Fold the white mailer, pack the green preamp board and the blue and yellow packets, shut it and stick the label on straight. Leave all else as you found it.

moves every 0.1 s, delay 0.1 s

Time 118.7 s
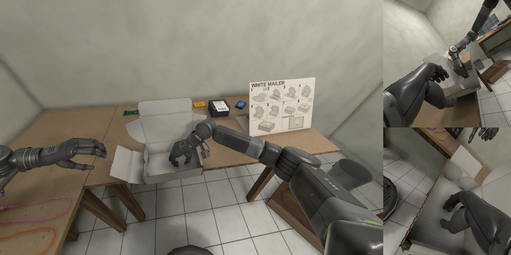C542 R493635342501600500401501489025t515527624i523567624m506568625r490541565l479540558e583588309 L421601320557579524427562470057t515489625i521417625m504417625r488417622l472414609e370574229 E490538

Li500498500
Lt500505500i501493501m500496500r500506498l500502500
Lt500513500i502488501m501488501r500524489l502518499
Lt500519499i502482499m502482500r502541466l506540486
Lt501517498i502485498m502482500r503534451l507544462
Lr502517462l504526457
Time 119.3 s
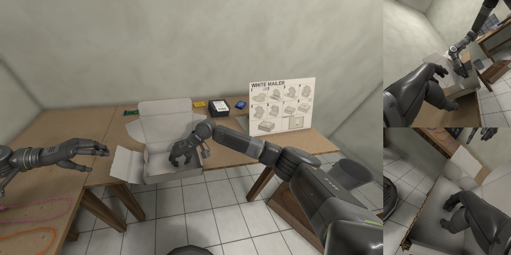C542 R493635342501600500401501489025t515527624i523567624m506568625r490541565l479540558e583588309 L421601320557579524427562470089t515506624i523400626m505402626r489452598l477446602e370574229 E490538

Lt500504499l500506468
Li500499500l500499488
Lr500500498l501500497
Lr500499496l501499497
Lt500492501i500503501m500503499
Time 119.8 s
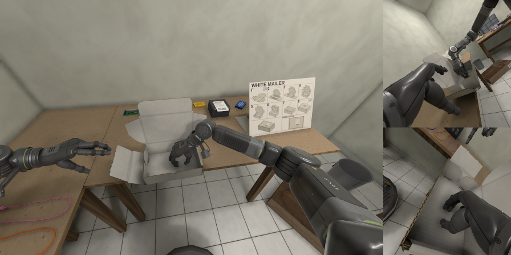C542 R493635342501600500401501489025t515527624i523567624m506568625r490541565l479540558e583588309 L421601320557579524427562470096t515512623i524395625m506394626r490461569l479462562e370574229 E490538

L499502500t500486502i500508501m500508500
L497504499500499500500t500485501i500512501m500511500
L496505498500498500500t500488500i500508499m500512500
L496505498500497499500t500490500i500504498m500511500
L497505498t500488500i500506499m500512500
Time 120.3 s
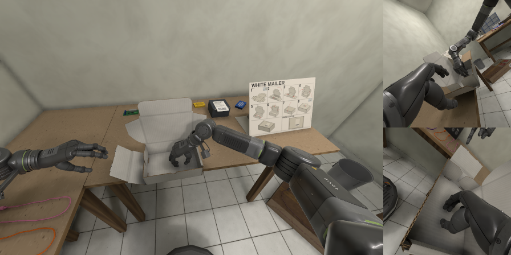C542 R493635342501600500401501489025t515527624i523567624m506568625r490541565l479540558e583588309 L420602320557578525428562469071t515494625i523409626m506408625r490460566l479460559e370574228 E490538

L497504499500498500500t500486500i500511500m500512500
L496505499500498500500t500488500i500512500m500512500
L496505499501498500500t500497500i500511500m500511500
L496505498501498499500t500498500i500510500m500505500e501505494
L497505499500498499500t500498500i500505500m500504500e502506494
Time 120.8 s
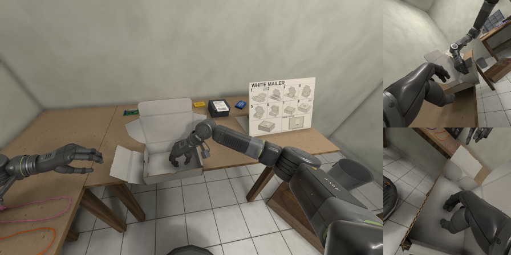C542 R493635342501600500401501489025t515527624i523567624m506568625r490541565l479540558e583588309 L417605319557578528430563467040t515480625i523423626m506426626r490460566l479460559e369574225 E490538

L497506499500498499500t500500499i500501500e502507495
L497505500500498499500t501491498i500504499m500507498r500500498l500500499e502506496
L498506499500498499500t500500499i500501500m501501500r500500499l500501500e502507496
L498506500t500493499i500504499m500503499r500500499l500500499e502507497
L499507500501499499500t500503501i501500500m500497501r500500501l500500501e502508498
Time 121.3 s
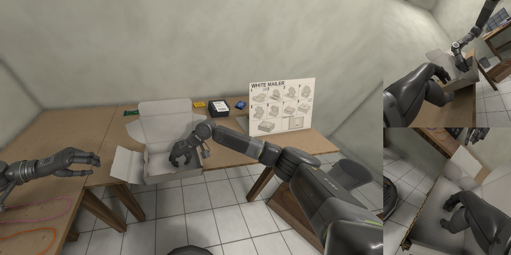C542 R493636342501600500401501489025t515527624i523567624m506568625r490541565l479540558e583588309 L416608318557576530432565465031t515476623i523429625m506431625r490460565l479461559e370577223 E490538

L499507501501499499500e503509498
L500508501501499498500i500499501e504510498
L500508502501499498500e505512499
L500508502501499498500e505512500
L501508502e505513500
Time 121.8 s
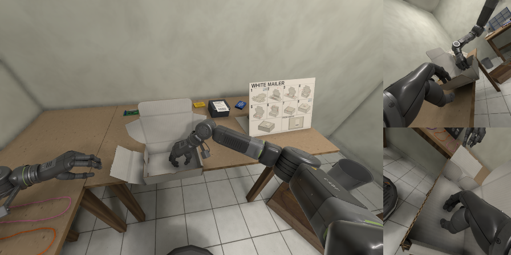C542 R493636342501600500401501489025t515527624i523567625m506568625r490541565l479540558e583588309 L415612318559574532435567465034t515477624i524429626m506428625r490460566l479461560e372582222 E490538

L502508503501500498500e506513501
L502508503501500498500e506514502
L501508503501500498500e507514502
L501510502501500498500e507515501
L500510502501500498500e508515502
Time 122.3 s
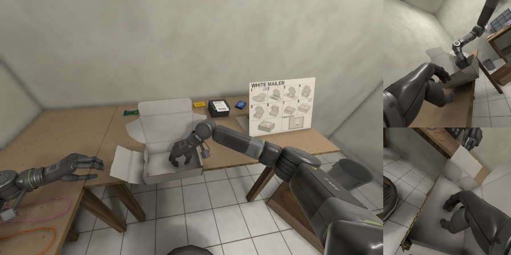C542 R493635342501600500401501489025t515527624i523567625m506568625r490541565l479540558e583588309 L415616319561571534437570466034t515477624i524429626m506428625r490460566l479461560e375589223 E490538

L500510502501500498500e508515502
L500510502501500498500e509514502
L501510502501500498500e509514502
L500510502501500498500e509513502
L500511502501500498500e509513503
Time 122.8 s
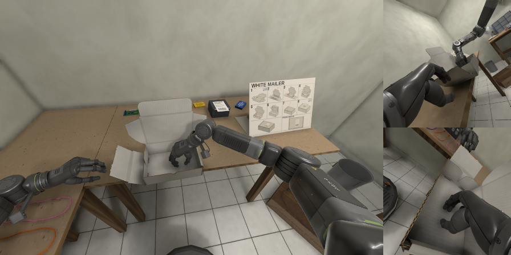C542 R493636342501600500401501489025t515527624i523567624m506568625r490541565l479540558e583588309 L415621320564568535440573467034t515477624i524429626m506428625r490460566l479461560e379596224 E490538

L500511502501500498500
L500510502501500498500
L500510502501500498500
L502509502501500497500
L511505504502501497500
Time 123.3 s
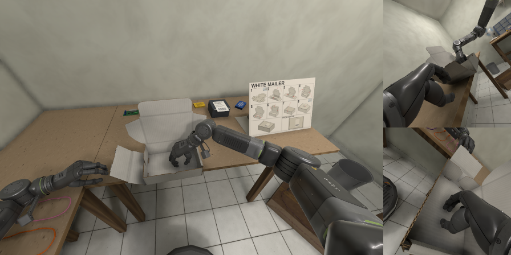C542 R493636342501600500401501489025t515527624i523567625m506568625r490541565l479540558e583588309 L415627321567565537443576469034t515477624i524429626m506428625r490460566l479461560e383601225 E490538

L520500505502502498500
L524495507501503499500
L523492507500503500500
L521486508499503501500
L520481509498504503500e495492510
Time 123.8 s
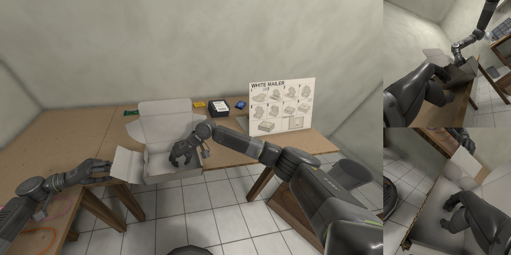C542 R493636342501600500401501489025t515527624i523567625m506568625r490541565l479540558e583588309 L424626323570563535444578473034t515477624i524429626m506428625r490460566l479461560e386605228 E490538

L521475510498505504500e493489514
L524473511499505502500e496492516
L529476511501506499500
L529483510501507497500
L520491506501505497500
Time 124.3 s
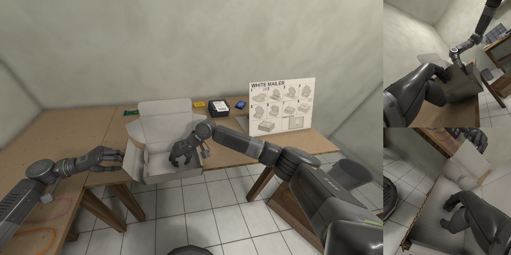C542 R493635342501600500401501489025t515527624i523567624m506568625r490541565l479540558e583588309 L436614328571565528440576477033t515477624i524429626m506429625r490460566l479461560e385602235 E490538

hold
hold
hold
L501499501
L504499502
L515498504500503500500i501499499
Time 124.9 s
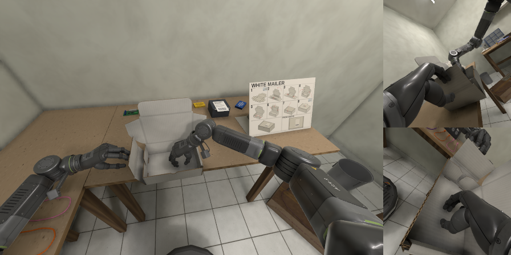C542 R493635342501600500401501489025t515527624i523567624m506568625r490541565l479540558e583588309 L439613328573563526441578479033t515477624i523430626m506428625r490460566l479461560e387603238 E490538

L525498507500506500500
L528503507500506500500i501498500
L524509506500505500500
L519515505500503501500
L516515505499502504500i499499500
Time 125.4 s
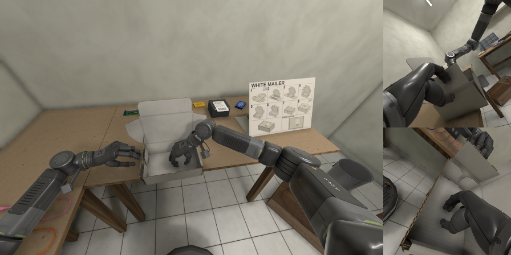C542 R493635342501600500401501489025t515527624i523567625m506568625r490541565l479540558e583588309 L449614331575563521439578484034t515478624i524428625m506428625r490460566l479461560e391606244 E490538

L516514505497502510500i499500500e499494511
L517512505496502517500
L515510505494502525500
L514509504493501531500i500501500
L511509503492500534500
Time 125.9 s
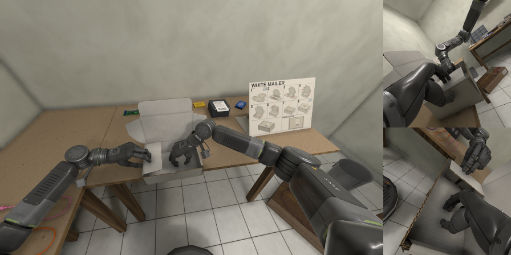C542 R493635342501600500401501489025t514527624i523566624m506568625r490541565l479540558e583588309 L456621333561578514424563483034t515478624i524428625m506428625r490460566l479461560e391602251 E490538

L509509502493500531500
L505506502496499519500m500502500
L503504501498500508500t500495500i500501500
Lt500492499i500503500m500504499r500500498l500500498
Lm500503499r500500497
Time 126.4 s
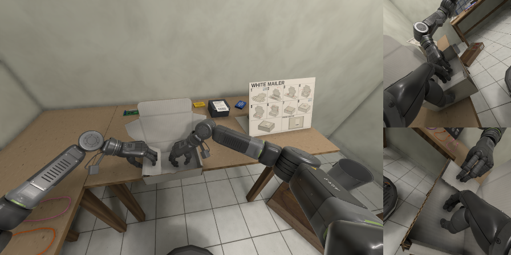C542 R493635342501600500401501489025t515527624i523567625m506568625r490541565l479540558e583588309 L458624333525597506406526479036t515479624i524429625m506428625r490460566l479461560e388592260 E490538

Lt500492499m500504499r500500497l501500497
L501501500r500500497
L500501500500500500500r500499498
L499502500500500501500i500503499l500500499
L498502500r500499500
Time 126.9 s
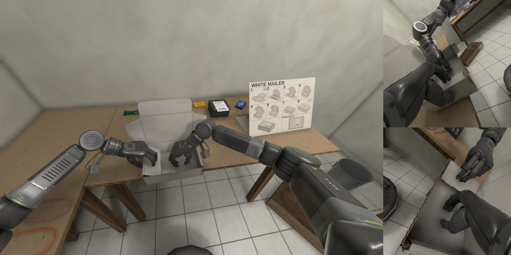C542 R493635342501600500401501489025t515527624i523567625m506568625r490541565l479540558e583588309 L458624333524597506406525479033t515477625i524429625m506428625r490460562l479461556e389592260 E490538

L498502499499500501500
L497503499499500502500l500500501
L497503499t501495499m500504499
L497503500499500501500
L497502500499500501500
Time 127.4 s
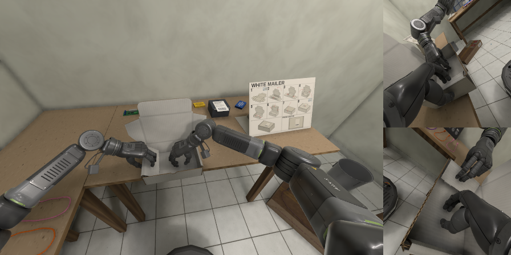C542 R493635342501600500401501489025t515527624i523567625m506568625r490541565l479540558e583588309 L457625333521598505405522479030t515474624i524430625m506428625r490459562l479461557e388591260 E490538

L497502501500501501500
L497502502500503501500t500498500
L498501503500503500500i499504500
L498501504500503500500
hold
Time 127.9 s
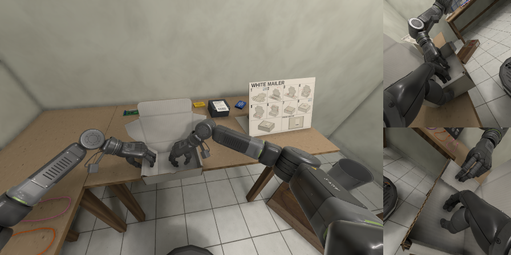C542 R493635342501600500401501489025t515527624i523567625m506568625r490541565l479540558e583588309 L456626333520598504404520481028t516472624i524429625m506429625r490459562l479460557e389591261 E490538

Li499504499
hold
hold
L500500502499500506500
L501500502498500512500
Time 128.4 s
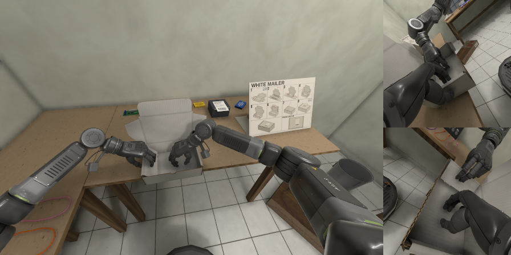C542 R493635342501600500401501489025t515527624i523567625m506568625r490541565l479540558e583588309 L456626333519598504404520483027t516472624i523430625m506430625r490459562l479460557e389591262 E490538

L502500502497500515500t500499499i500502499
L502500502497500516500t500498499i500501500m500501500
L503500502497500516500i500501500e507486519
L504500502497500516500t500497500i500503500m500503500
L503500501497500516500
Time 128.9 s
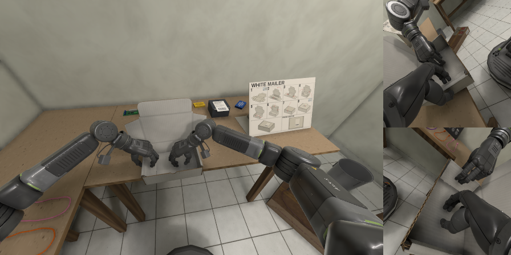C542 R493635342501600500401501489025t515527624i523567625m506568625r490541565l479540558e583588309 L456626334493600499402493482026t516471623i524431625m506430625r490459562l479460557e392586270 E490538

L503501501497500515500
L502505501498500510500t500494499i500503500m500504500
L501509500t500493498m500504499
L501512500t500491498i499503500m500504499l500500499
L500512500t500490497i499504499m500503499
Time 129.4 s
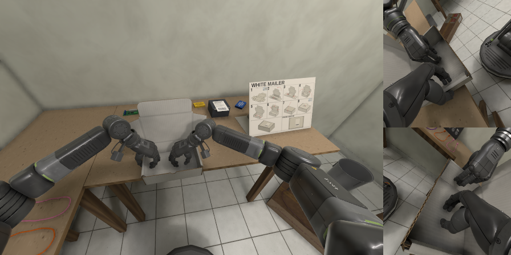C542 R493635342501600500401501489025t515527624i523567625m506568625r490541565l479540558e583588308 L456627334476597496405476483021t516471624i524435625m506435624r490459562l479461557e396582276 E490538

L500509500t501489497m500503500r500500499
L498505499t501488497i500504499m500503500
L497502499500500497500t501487496m500504499l501499499
L497499499501500494500t501486496r500500499
L497497499501500493500t501486496i499505499m499506498
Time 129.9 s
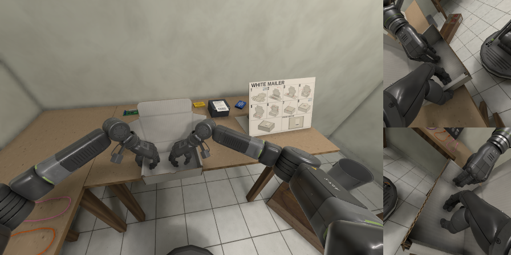C542 R493635342500600500401500489025t515528624i523567625m506568625r490541565l479540558e582588309 L456629334479598496404478483018t516469623i523436625m507435625r490459561l479460555e395583275 E490538

L497495499501500493500t501485496i499507499m499507498l500500499
L498495499501500494500t502485495i499509498m499509497r500499499
L499495500501500495500t502485495i499511497m500510497
L500495500501500496500t502484494i499512496m500511496
L499495500501500497500t502482494i499512496m500511496r500500499l500500499
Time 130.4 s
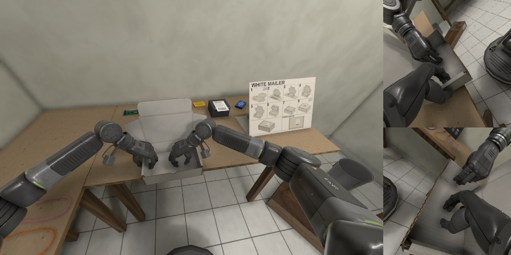C542 R493635341501600500401501489025t515527624i523567625m506568625r490541565l479540558e583588308 L455628333489599498402489482015t515466623i523436625m506436625r490458560l479460554e393585271 E490538

L499496499501500497500t502481493i498512496
L499496499500500497500t502480492m499511495
L500496500500500498500t502479492i498513496m499512495r499500499
hold
Lt503478491i499513496m500512495l500499499
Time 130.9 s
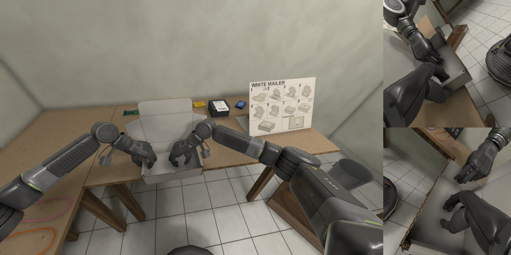C542 R493635341500600500401500489025t515527624i523567624m506568624r490541565l479540558e583588308 L455628333493600499402493482009t515464623i523439625m506439624r490458559l478460554e392586269 E490538

Lt503476489i498513495m500511495r500499499
Lt504474489m500511496
Lt504473488i498511496m499510496
Li498512496m499510496r500500499l501500499
L501497500501500494500m499511495
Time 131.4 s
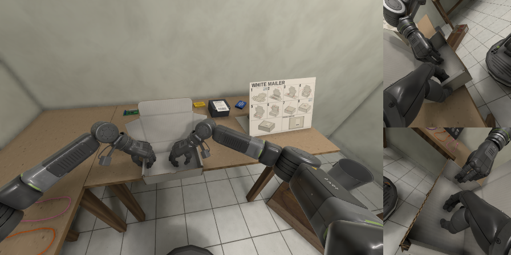C542 R493635342501600500401501489025t515527624i523566624m506568624r490541565l479540558e583588308 L455628334493600499402493482004t515462623i523443624m506443624r490457558l478459553e392586269 E490538

L499497501502500487500t503478490i499510496m499509496r500500498
L498497501503500482500t503480492i499508497m499507497l500499499
L498497502504500481500t502482493i499507497m500506497
L499500502503500485500t502483493m500506497
L501505501t502483494i500506498m500505498
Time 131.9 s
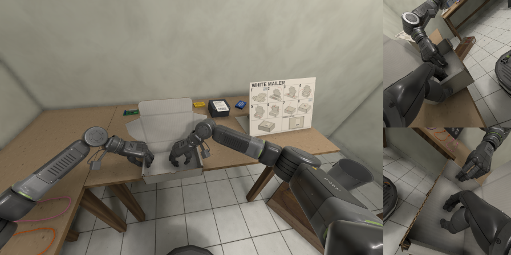C542 R493635342501600500401501489025t515527624i523566624m506568624r490541565l479540558e583587308 L455627334517599503403517483004t516463624i523443624m506443624r490457556l478458551e390590264 E490538

L502508501t501484494i500505498
L502511501m500504498r500500499
L502514500t501484494i499504499
L502516500
L502517500i499505498m499505497
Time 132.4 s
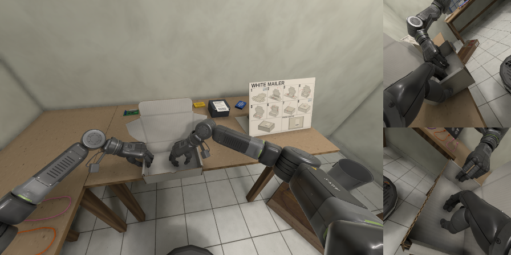C542 R493635342501600501401501490025t514527624i523566624m506568625r490541565l479540558e583588309 L455628335521598506404521484005t516464624i523444624m506444624r490457556l478458551e390592263 E490538

hold
hold
R503498502499499499500 L502514500m500504498
R503484505e501488505 L501511500t502475490i498509497m500508496r500501500l500501500
R501463506 L501508500t503466483i497513494m499513493
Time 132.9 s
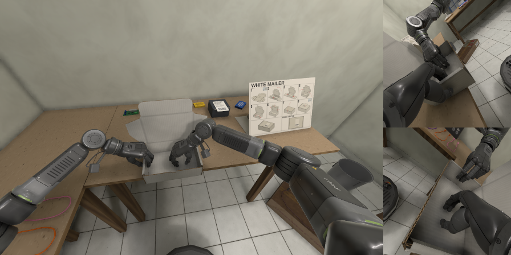C542 R494635342502600500401502489027t515526624i523568625m506569625r490541565l479540558e583587309 L455628335521598506404521484005t516464623i523444624m506444624r490457556l478458551e390592263 E490538

R502446504t500499500i501501500r500500502l500500501 L501505499i497515493
R507440499500504501500 L500501498i498517492m500515492
R516443496500510502500m500501500 L499499500
R530453494500520504500 L498499511e505495511
R543465491501527505500 L498499523499501500500t501467483i494516493
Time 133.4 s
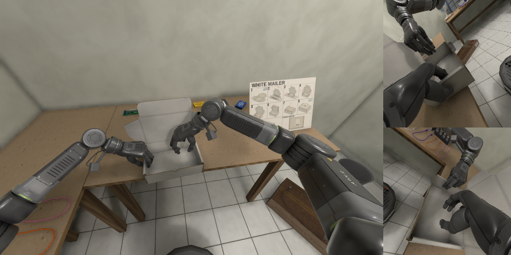C542 R498609342500600500400500498029t515525624i524569625m506569625r490541566l479540559e588577311 L455628335520598504404521483003t518462623i526444624m510444624r490457556l478459551e390592262 E490538

R551473490501532505500 L497499531
R547478490500530505500e551485468 L497500532500501500500
R530485493500520503500 L495500533500501500500
L495500531
R500499499 L497500520
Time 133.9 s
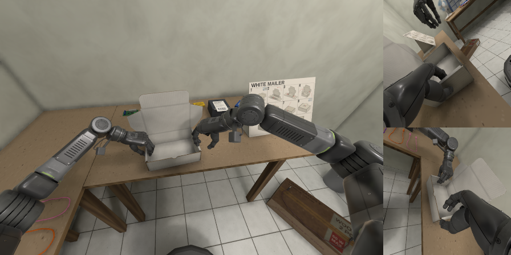C542 R517598338493600503409492541029t515525624i524569625m506570625r490541566l479540559e611570298 L452628351520598503403521485003t518462623i522443625m510444624r490457556l478459551e398589274 E490538

R499500501499500500500
hold
hold
L499499498
hold
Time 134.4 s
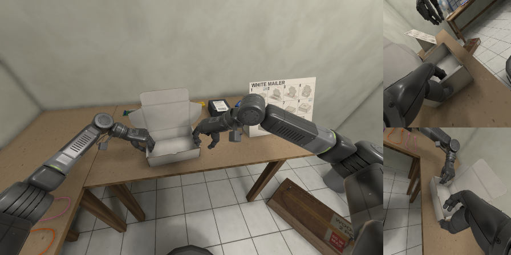C542 R517598339493600503409492541029t515525624i524569625m506570625r490541566l479540559e612570297 L452628355520598504403521485003t518461623i522442625m509444624r490457556l478459551e402587278 E490538

Lt501469484m496516491r500499500l501499500
R500499498 L498499498
hold
R500499498 Lt503469484i499518492m502514492
hold
hold
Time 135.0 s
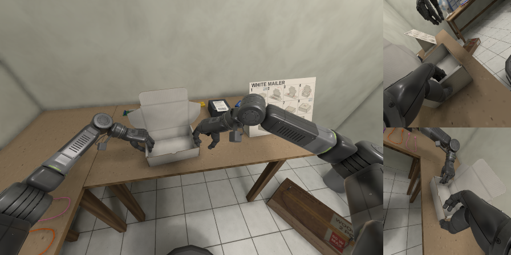C542 R517598338493600502409493541029t515525624i524569625m506570625r490541566l479540559e612570297 L452628354520598503403521485003t516461623i522442625m504444624r490457556l478458551e402587277 E490538

Li496516493m497515491
R503499498 L500498499t500478491i497511496m497511494
R512497495 L500497499500497500500t500495498i499503499m499503499
R520495491 L500495498500495500500t500501500i501500500m501500500
R524495489 L500495498500493499500t500501500i500499500m501499500
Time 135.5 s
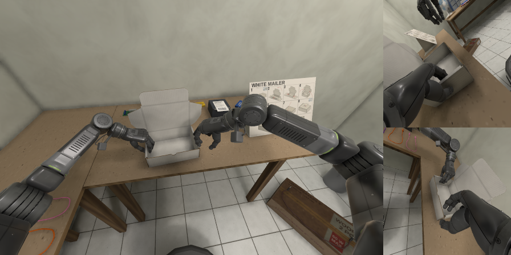C542 R519598338493600502409493541029t515525624i524569625m506570625r490541566l479540559e613570296 L452628354520598504404520484004t518462623i525442625m508443624r490456556l478458551e401587277 E490538

R525495489 L499494498501494499500t500501500i500498500m501498500
R525495490 L499494499t500501499i500497499m501498499
R525495491500501500500 L499487499500499500500t499507500i500493500m500493499r500501502l500501501
R524496491 L498470498t498514500i500488500m499487500r500502506l501502505
R525495490 L492456493500498501500t498515501i499488501m498486501r500501504l500501503
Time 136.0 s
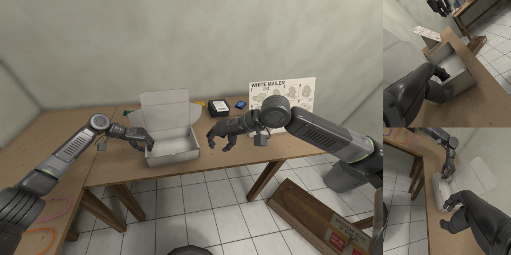C542 R531596333493600503409492541029t515525624i524569625m506570625r490541566l479540559e623566286 L452624354520598505405521476013t518466623i525438625m509439624r490457556l478458551e399587275 E490538

R524494490 L478460479500496501500t498510501m498491501r500503504l500502505e472483482
R524495490 L465473465499494502500r500501504l500501504
R524495490 L456482457499492502500t499501500r500501505
R524495490 L455486455499492502500r500500502
R524495490 L455489454498492502500r500500502l501500501
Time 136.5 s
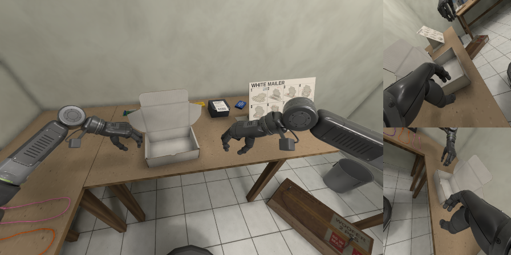C542 R543594329493600503409492542029t515525624i524569625m506570625r490541566l479540559e631561274 L439609343517598507407518469040t515481624i524426626m507426625r490460564l478461558e385581264 E490538

R525495490 L455489455498492502500
R525495490 L456488455498492502500l500500501
R525495491 L456488455498492502500e477472444
R525496491 L456489456498492502500e481465443
R525496491500501500500 L455489456499492502500
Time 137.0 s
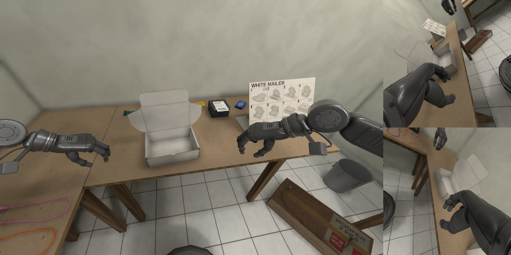C542 R556592324493600503409492542029t515525624i524569625m506570625r490541566l479540559e637553261 L417603321513599506412514455039t515481624i524426626m507426625r490460566l478461559e370572236 E490538

R525496491 L455489456499492502500
R525495491 L455488455498492502500
R525495491 L456488456498491502500
R522496493 L461490461498492502500
R514498496 L476494477
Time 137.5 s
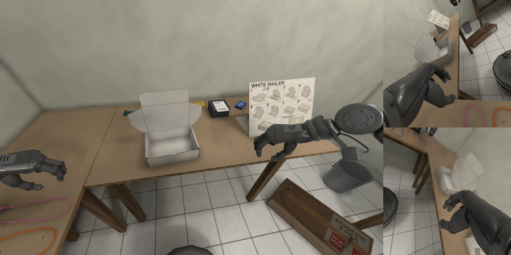C542 R569590320493600503410492543029t515525624i524569625m506570625r490541566l479540559e639545248 L394598299508599506419510442039t515481624i524426626m507426625r490460566l478461559e367548208 E490538

hold
hold
hold
hold
R500499500
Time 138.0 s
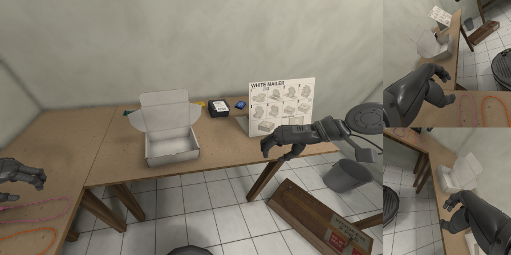C542 R572589319493600503410492542029t515525624i524569625m506570625r490541566l479540559e639543244 L388596293507600505421509439039t515481624i524426626m507426625r490460566l478461559e369541202 E490538

hold
L501500501
hold
hold
hold
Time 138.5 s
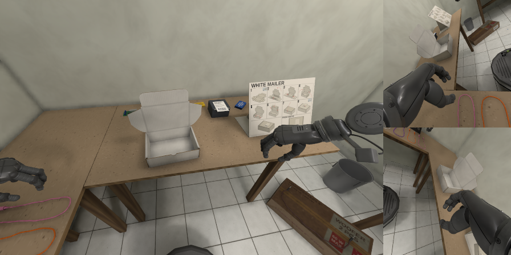C542 R572589319493600503410492542029t515525624i524569625m506570625r490541566l479540559e639543244 L388596293507600505421509439039t515481624i524426626m507426625r490460566l478461559e368541203 E490538

Li500499500
Lt500505501i499493501m499497501r500501502
Lt500515502i499485502m499488502r500503515l501503508
Lt500525500i498476500m498478501r498485543l500497531
Lt500525498i498477498m498474499r497449552l496469547
Lt500517497i498485497m498480498r497435536l491439534
Li499493498r500456512l492444512
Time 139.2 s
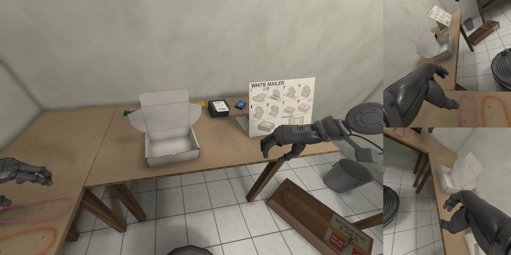C542 R572589319493600503410492542029t515525624i524569625m506570625r490541566l479540559e639543245 L388596293507600505421509439086t515504625i522402626m505404627r488445611l478457593e368541203 E490538

Lr501481499l499470497
Lr500490498l501489495
Ri500501500 Ll501493496
Rt500494501i500508502m500503501r500499502l500499501
Rt499482502i499520503m500514502r500498517l501497508 Lr500499500
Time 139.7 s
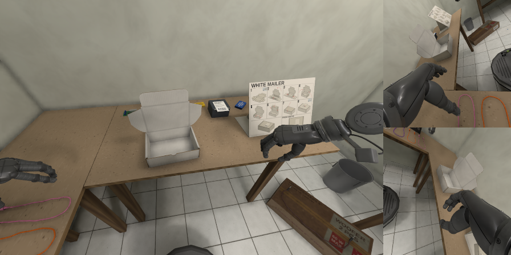C542 R572589319493600503410492542030t515525624i524569625m506570625r490541566l479540559e639543245 L388596293507600505421509439096t515512623i521395624m504394625r487394622l472400605e368541203 E490538

Rt500472501i498526501m499522503r498518545l500503531
Rt500471498i497524498m498527501r497547552l496531547
Rt501480496i498517496m498522498r498560535l492561534
Rm499515497r500544510l493558511
Rt500496499r500520499l498531496
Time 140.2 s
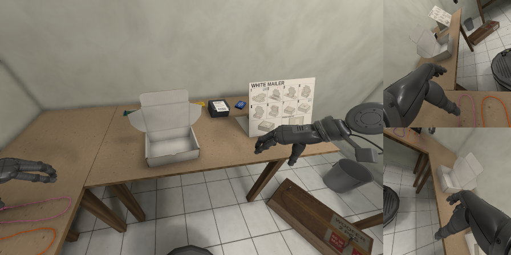C542 R572589319493600503410492542094t515492624i521602626m505599627r487581623l474568609e639543245 L388596293507600505421509439096t515512623i521395624m504394625r487393621l472398603e368541203 E490538

Rr500512498l500511495
Rl500506497
hold
B503502495
B512506483
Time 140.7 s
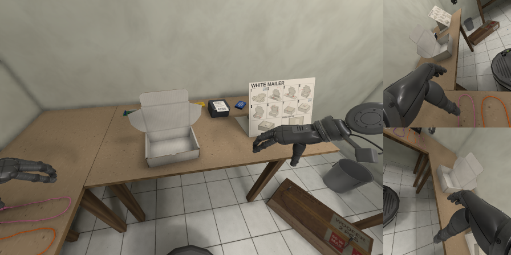C542 R572589319493600503410492542096t515488623i521606624m504607625r488607622l472604602e639543245 L388596293507600505421509439096t515512623i521395624m504394625r487393621l472398603e368541203 E490538

B524510467
B535515452
B543518441
L498501503500500500500 B549520433
B550520431
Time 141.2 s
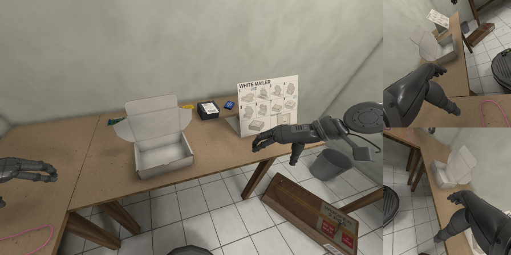C542 R572589320493600503410492542096t515488623i521606624m504607625r488607622l472604602e639544246 L388596294507600505421509439096t515512623i521395624m504394625r487393621l472398603e368542204 E490538

B548520434
B541517443
R503500499500500500500 B534514452
R502500499 B523509467
B511505484
